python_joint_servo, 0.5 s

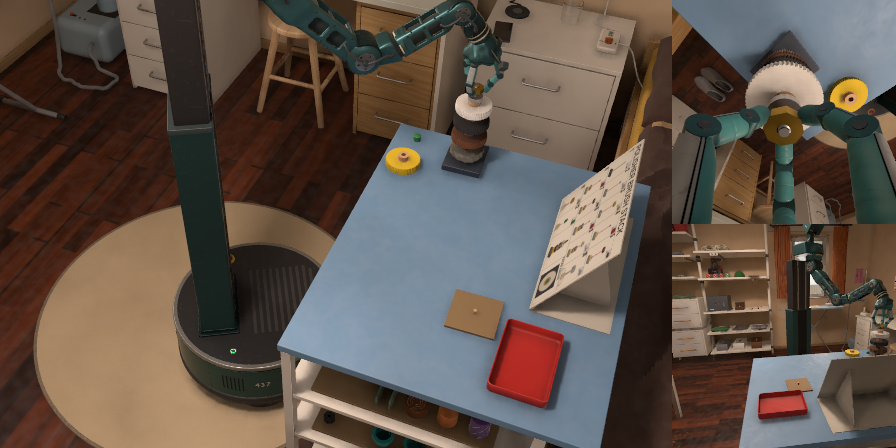R joints -3 39 81 -9 -80 -168, 636 12 258, 0 0 -100, -98 18 0, 30, tips 0 -24 152, 21 12 152, -20 11 151. Torso joints 763. Base. Camera 2 -1736 1545, 10 70 -70, 99 -14 1
arm.servo_j([-0.050, 0.679, 1.406, -0.150, -1.399, -2.937])
arm.gripper.move(0.030)
arm.move_thumb(0.000, -0.024, 0.152)
arm.move_index(0.021, 0.012, 0.152)
arm.move_middle(-0.020, 0.011, 0.151)
torso.move(0.763)
base.move(0.000, 0.000, 0.000)

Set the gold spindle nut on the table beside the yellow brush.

arm.servo_j([-0.046, 0.724, 1.488, -0.157, -1.526, -2.945])
arm.gripper.move(0.015)
arm.move_thumb(0.000, -0.004, 0.143)
arm.move_index(-0.001, -0.003, 0.139)
arm.move_middle(0.000, 0.000, 0.141)
